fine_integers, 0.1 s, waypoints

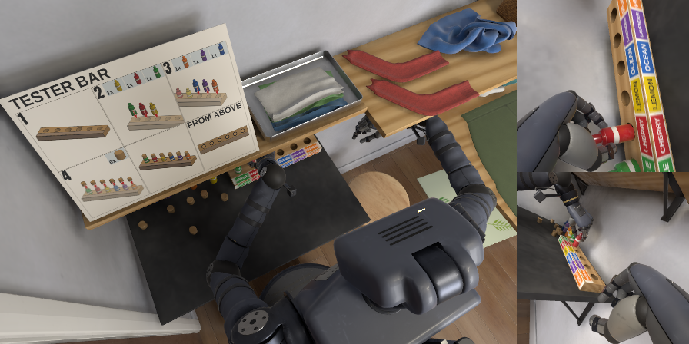R 470 -386 73, 16 50 -85, 52 69 50, 10, tips 15 29 124, 15 65 125, 6 43 74, -10 40 66, -21 39 60. L 576 -14 77, 52 40 -76, -59 81 2, 11, tips 16 -29 124, 16 -65 125, 7 -45 63, -10 -43 56, -22 -42 51. Base. Camera 98 219 1085, 38 -20 -90, -47 -88 0
46951,-38634,7254,8927,28831,8508,1013,1535,2888,12420,1549,6485,12523,616,4316,7433,-955,3989,6565,-2110,3931,5987,57618,-1368,7696,-7471,23343,3042,1085,1565,-2883,12440,1574,-6454,12494,673,-4483,6300,-1044,-4284,5610,-2188,-4154,5063,0,0,0

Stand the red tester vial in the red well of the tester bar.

46940,-38583,7270,8928,28831,8511,1017,1533,2940,12419,1545,6396,12506,595,4359,7370,-967,4080,6545,-2091,3932,6000,57700,-1311,7224,-7469,23340,3041,0,1684,-3966,12187,1672,-5530,12247,673,-4487,6294,-1066,-4310,5604,-2115,-4063,5118,57,0,1
